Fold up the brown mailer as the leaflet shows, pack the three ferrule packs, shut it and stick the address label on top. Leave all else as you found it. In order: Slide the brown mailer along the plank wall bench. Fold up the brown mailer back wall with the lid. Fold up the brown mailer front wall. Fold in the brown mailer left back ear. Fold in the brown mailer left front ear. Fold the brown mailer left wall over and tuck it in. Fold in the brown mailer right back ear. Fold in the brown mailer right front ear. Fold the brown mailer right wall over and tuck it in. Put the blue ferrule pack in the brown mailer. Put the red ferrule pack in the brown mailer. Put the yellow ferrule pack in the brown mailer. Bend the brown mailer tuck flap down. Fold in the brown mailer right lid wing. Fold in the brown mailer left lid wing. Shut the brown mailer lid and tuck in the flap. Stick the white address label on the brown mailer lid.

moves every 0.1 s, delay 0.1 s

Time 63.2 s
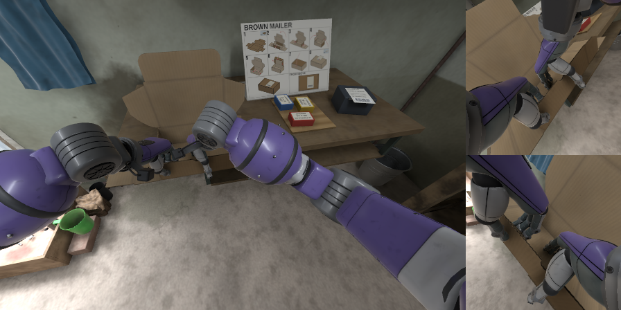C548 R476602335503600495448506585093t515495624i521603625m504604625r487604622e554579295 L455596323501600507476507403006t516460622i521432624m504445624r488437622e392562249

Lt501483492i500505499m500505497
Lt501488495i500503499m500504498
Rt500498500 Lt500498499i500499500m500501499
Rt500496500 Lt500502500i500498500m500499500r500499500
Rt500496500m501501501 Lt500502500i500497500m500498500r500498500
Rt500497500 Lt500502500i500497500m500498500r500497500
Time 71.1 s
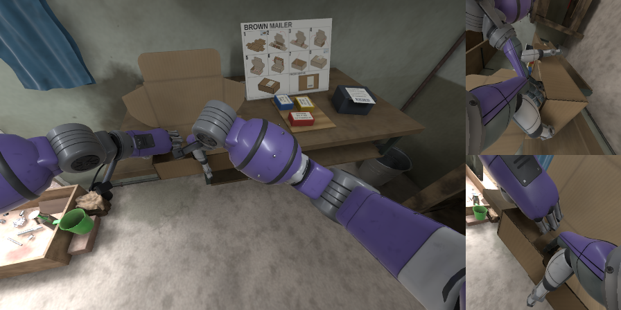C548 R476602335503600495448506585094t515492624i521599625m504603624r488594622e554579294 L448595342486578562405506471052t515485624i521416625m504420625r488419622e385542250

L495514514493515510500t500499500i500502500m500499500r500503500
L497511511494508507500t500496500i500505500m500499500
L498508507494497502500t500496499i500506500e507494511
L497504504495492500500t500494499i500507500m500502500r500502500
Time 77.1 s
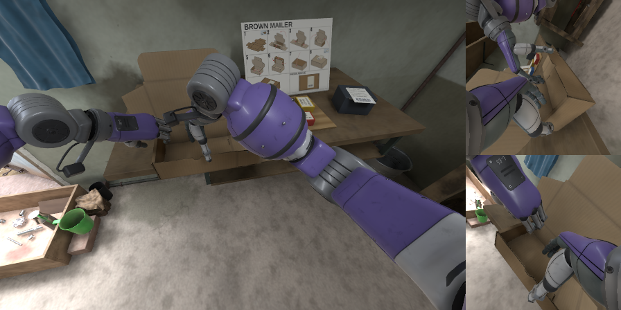C548 R479580335503600493448508585074t515501625i521590626m504589625r488586622e554570301 L445581337489587549409510461053t515486624i521417626m504420625r488418622e384526248

R542499521508501511500t500512500i500488500m500488500r500495500 L511496498491486493500t500518500i500483499m500482500r500482500
R544500522508501512500t500511500i500490500m500495500r500495500 L511498498491485493500t500515500i500488499m500486500r500486500
R544500522508501512500t500510500i500495500m500495500r500497500 L510498498491485492500i500495500r500494500
R543500522508502512500t500509499i500494499m500496499 L509497498491485492500
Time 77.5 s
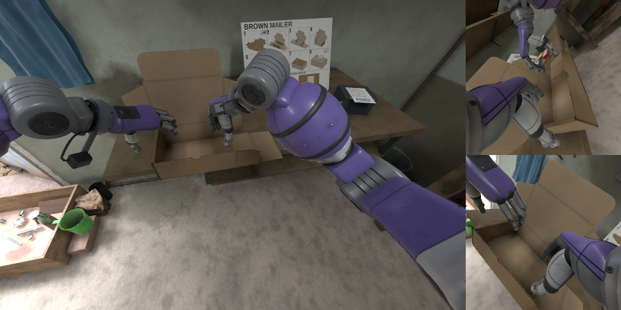C548 R493579343489599503449492586050t515512625i521578626m504578625r488579622e569573295 L448579335489593536419513443092t515506625i521397625m504400625r488398622e385525250

R539503523506503512500t500499500i500499500m500499500 L509498498491485493500e505494508
R531507524503504512500t500499500i500499500m500499500 L510498499491486493500e506495510
R523512525498505512500t500499500i500502500m500501500e515505487 L510498499491486493500
R517517526494506513500t500502500 L508499498491485493500
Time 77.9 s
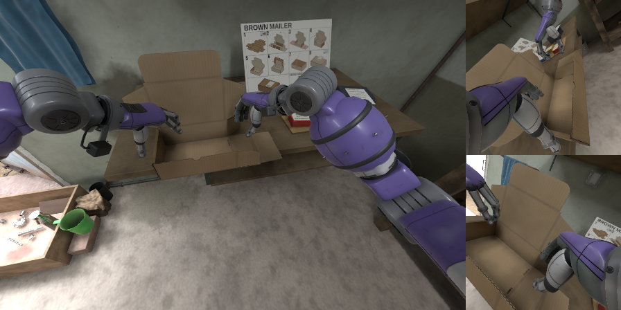C548 R508580354472595512455476586043t515517624i521574625m504575625r488576622e584576285 L453578334494597522435513425096t515509624i521398625m504397625r488397622e387524254

R514515528493507513500 L512496499492485494500
R513521527492506512500 L516503498491485496500
R513519528493507513500 L521502499491484499500
R513519527493507513500 L522503499491483500500
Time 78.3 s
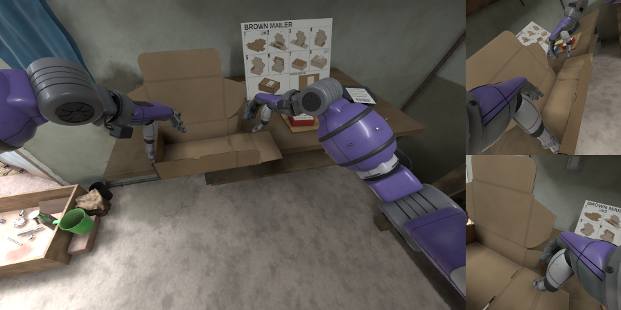C548 R515587365455589506467478592042t515518624i521575625m504576625r488576622e585578284 L458578333499600508454507412096t515509624i521398626m504397625r488397622e390523259

R513518527492507512500 L523503499492483501500
R512517528492507512500 L523504499492484501500
R503513533493506510500 L520512500493487501500
R492508540493504507500 L514523500494490500500
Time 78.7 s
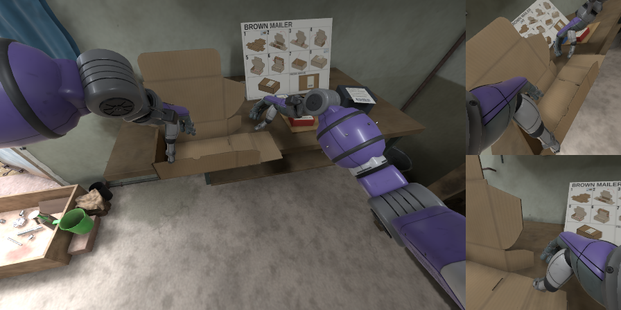C548 R519594376440580501480484597042t515518624i521575625m504576625r488576622e580579286 L467579332498600495477495403096t515509624i521398626m504397625r488397622e399521269

R484504542493503504500 L507535499497494500500
R482502542493503503500 L502545499e507521507
R483501531495503502500 L501541499
R483501514497501501500 L500526500
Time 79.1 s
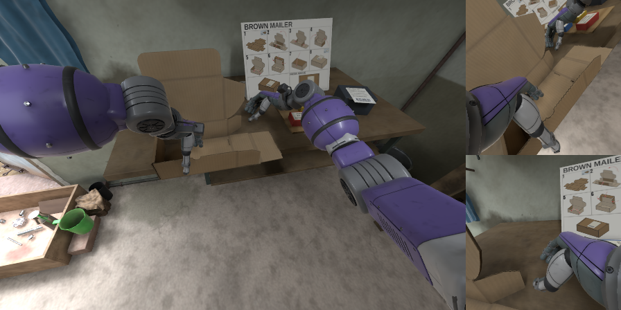C548 R514596393432574495486494599042t515518624i521575625m504576625r488576622e565570299 L472593332498599489487489401096t515509624i521398626m504397625r488397622e405527275

R484501503498499501500 L500514500
R484501499498499501500 L500511500
R483501499498499501500 L500511500
R484502499498498501500 L500511499
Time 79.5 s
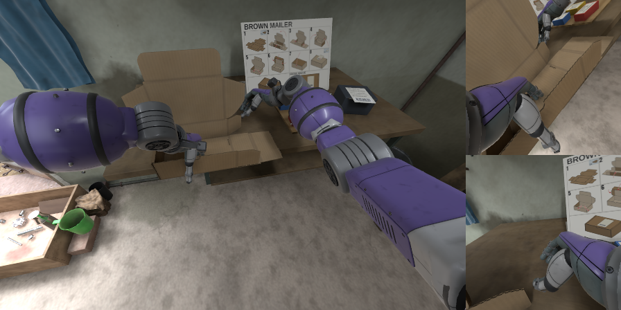C548 R507596396431572492486498599042t515519624i521575625m504576625r488576622e557564303 L471601332499599490487490401096t515509624i521398626m504397625r488397622e405532275

R487501500498498501500 L500512498
L499512498
L499511498m500497502
Lm500496502
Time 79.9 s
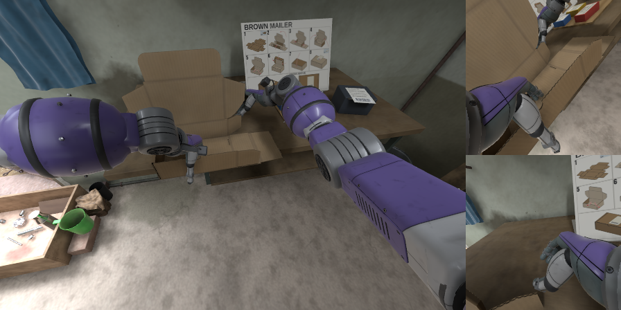C548 R502597396430571488484500599042t515519624i521575625m504576625r488576622e553562305 L472602333499600493487493401095t515509624i521398626m504400624r488397622e405533275

hold
Lm500495502
hold
R499502502 Lm501494502
Lm501493502
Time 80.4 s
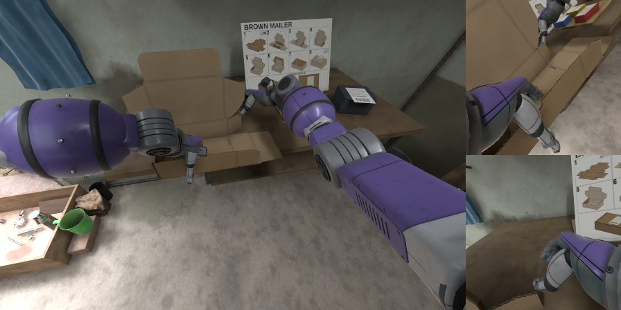C548 R502597396430571489484500599042t515519624i521575625m504576625r488576622e553562305 L472602333499600494487494401095t515509624i521398626m504400625r488397622e405533275

hold
Lm501492501
hold
Lm501491501
Re505498500
Re509495501 Lm501490501
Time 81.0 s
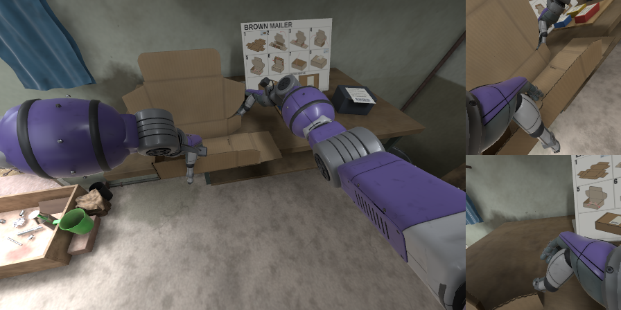C548 R502597396430571489484500599042t515519624i521575625m504576625r488576622e553562305 L472602333499600494487494401095t515509624i521398626m504399625r488397622e405533275

Re509494502 Lm501490500
Re509493502
Re508493502 Lm501489500
Re507493502
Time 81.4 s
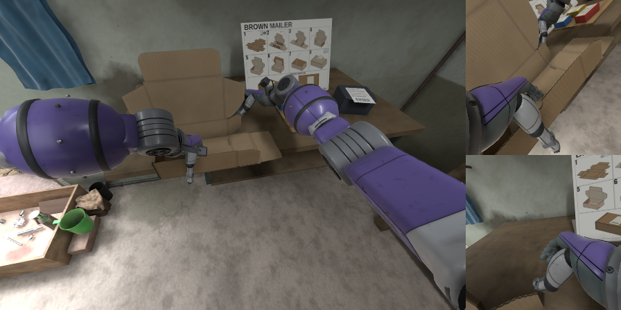C548 R502597396430571489484500599042t515519624i521575625m504576625r488576622e556560306 L472602333499600494487494401096t515509624i521398626m504399626r488397622e405533275

Re506492502 Lm501488499
Re506492502
hold
Lm501488499
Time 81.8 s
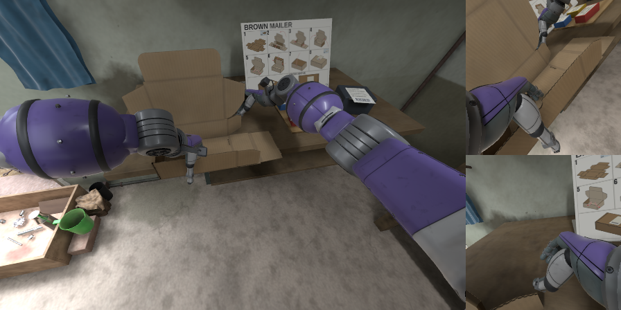C548 R502597396430571489484500599042t515519624i521575625m504576625r488576622e559556307 L472602332499600494487494401096t515509624i521398626m504399625r488397622e405533275

R500501502 Lm501487499
hold
hold
R503502490e525503493
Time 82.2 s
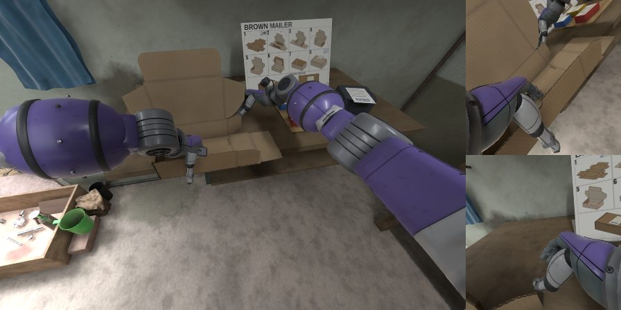C548 R502597396430571489484500599042t515519624i521575625m504576625r488576622e559556307 L472602332499600494487494401096t515509624i521398626m504398625r488397622e405533275

R507502477
R509503471499499500500 Lm500486499
R506502473499498501500
R504502476499497502500
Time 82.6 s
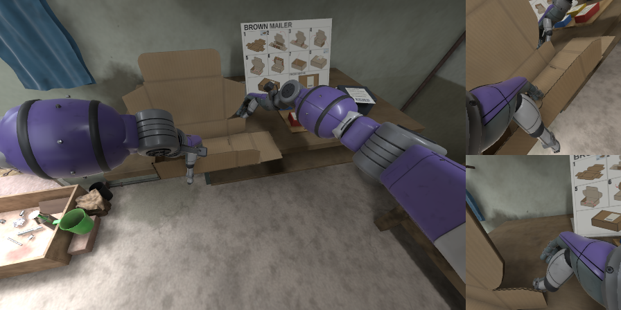C548 R504597389430571489484500599042t515519624i521575625m504576625r488576622e573558303 L471602332499600494487494401096t515509624i521398626m504398625r488397622e404533275

R503501478499496503500t500499500
R501500480499496504500 Lm501486499
R497500482499497506500
R491500484498499508500 Lm501485499
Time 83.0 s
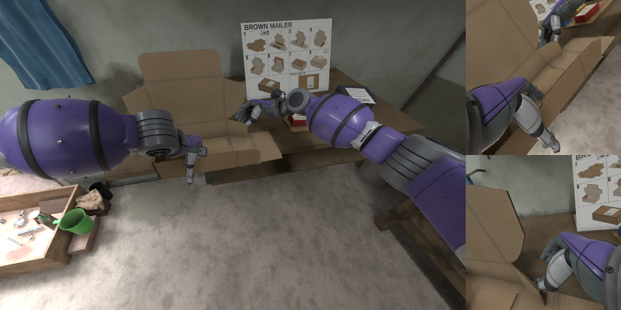C548 R506597378428568485479500598042t515519624i521575625m504576625r488576622e583560298 L472602332499600494487494401096t515509624i521398626m504398625r488397622e404533275

R486500485497499510500
R483500489497499512500
R481501493497500513500
R479503495497500514500t502498500 Lm501485499
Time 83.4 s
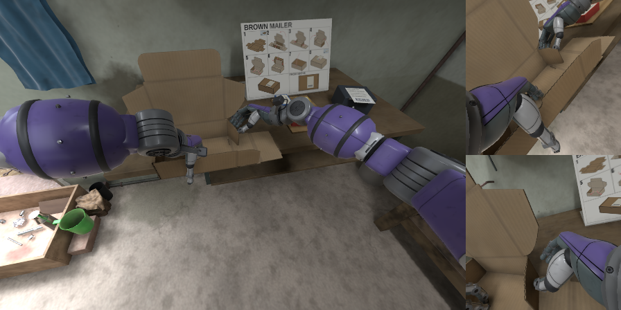C548 R500596371420557482478500598042t514519624i521575625m504576625r488576622e585565294 L472602332499600494487494401096t515509624i521398626m504398625r488397622e404533275

R478504496497500513500t502502500i500498500m500498500r500497500
R478503498t501505500i500496500m500496500r500494500 Lm501484498
R480502500t501505500i500496500e490501505
R488501502t500498500i500496500m500496500r500494500e495497504
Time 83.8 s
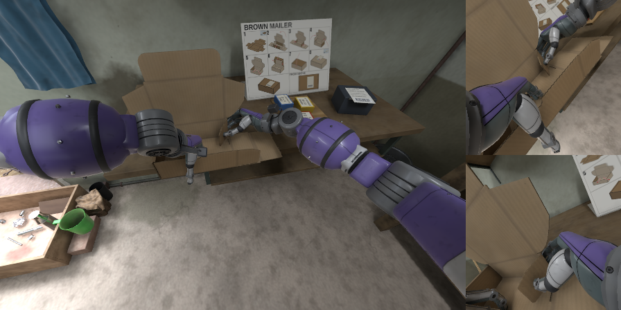C548 R491596369412543480478500598039t515520624i521574625m504574625r488574622e579572293 L472602332499600494487494401096t515509624i521398626m504394625r488397622e405533275

Ri500496500m500496500r500494500e498499502 Lm501493500
Ri500496500m500496500r500494500 Lm500497501
Rt501499500i500496500m500496500r500494500 Lm500499501
Ri500496500m500496500r500499499 Lm500501501
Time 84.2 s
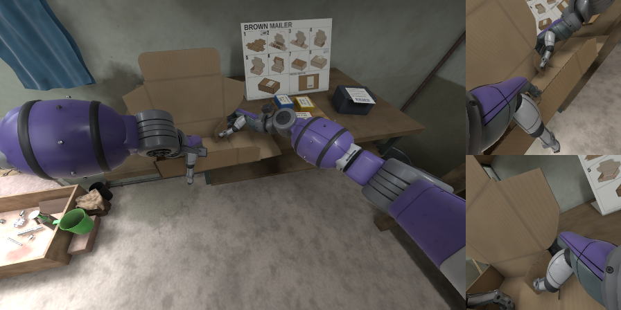C548 R488596369412543480478500598036t514518624i521568625m504569625r488567622e578571294 L472602332499600494487494401096t515509624i521398625m504388624r488397622e405533275

Ri500496500m500496500 Lm500502502
R499501500499500501500i500501500m500499500 Lm500504502
Rt501514498i500494498m500498499r500498499 Lm501505502
Rt503528494i499487496m500494498r500497499 Lm501506502
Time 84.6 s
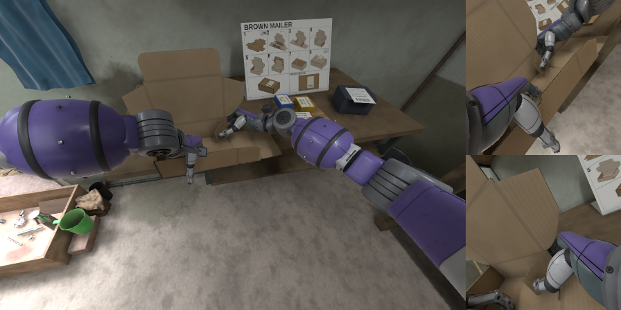C548 R488596369411542480478500598032t515519624i521566625m504566625r487566621e578571293 L472602333499600495487494401096t515509624i521398626m504389624r488397622e405533275

Rt504535489i499480493m500490496r500495499 Lm501508503
Rt502524491m500490496r501494498 Lm500509503
Rt501514495i500480493m501487496r500497500 Lm500509503
Rt500512496i500480492m501487496r500499500 Lm500510503
